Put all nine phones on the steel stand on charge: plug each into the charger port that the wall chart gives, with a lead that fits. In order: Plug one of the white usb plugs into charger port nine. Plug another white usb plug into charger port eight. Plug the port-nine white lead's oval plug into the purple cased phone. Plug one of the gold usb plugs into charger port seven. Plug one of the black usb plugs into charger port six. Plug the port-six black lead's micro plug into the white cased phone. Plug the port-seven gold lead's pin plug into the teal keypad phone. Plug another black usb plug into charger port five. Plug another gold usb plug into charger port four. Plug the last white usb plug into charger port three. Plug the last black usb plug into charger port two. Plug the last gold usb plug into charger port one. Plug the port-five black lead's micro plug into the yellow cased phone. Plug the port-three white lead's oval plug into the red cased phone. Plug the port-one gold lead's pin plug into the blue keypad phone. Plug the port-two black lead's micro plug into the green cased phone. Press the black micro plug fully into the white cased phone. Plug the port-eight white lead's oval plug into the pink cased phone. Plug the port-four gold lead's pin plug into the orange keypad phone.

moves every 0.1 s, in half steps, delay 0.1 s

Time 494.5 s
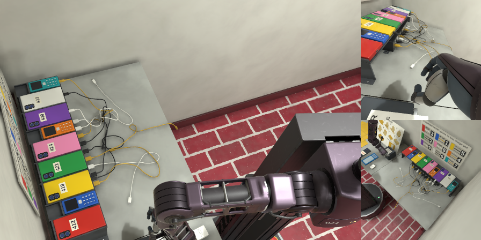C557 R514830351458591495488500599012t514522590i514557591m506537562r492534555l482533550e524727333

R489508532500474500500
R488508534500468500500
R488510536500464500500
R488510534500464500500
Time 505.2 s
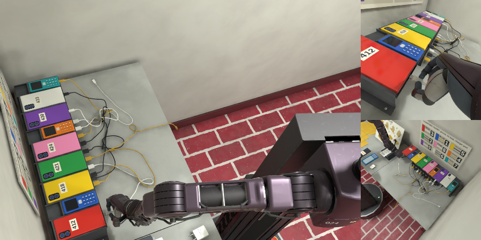C557 R480837361464591481457503590002t516528590i515548591m506538553r491536547l482535543e525735337

R497498497
R497498495
R497498495500502500500
Rt500506498i501494497
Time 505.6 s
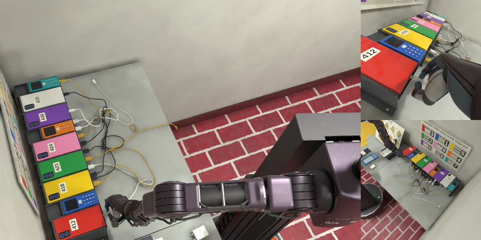C557 R479837361464591481458503590002t516528590i515548591m506538553r491536547l482535543e525735337

Rt501507497i502493496
Rt501508497i502491495
Rt501510496i502490494
Rt501511495i501489493
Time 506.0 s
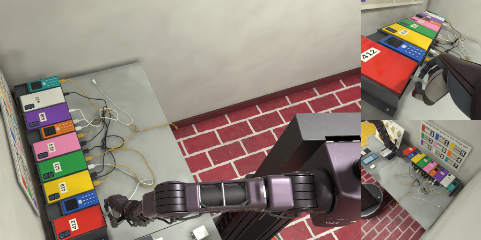C557 R479837361465591481458503591002t515528590i517548591m506538553r491536547l482535543e525735337

Rt502516491i502484489
R498498493i502484488
R496498493500502500500t503518489i502482486
R494498492
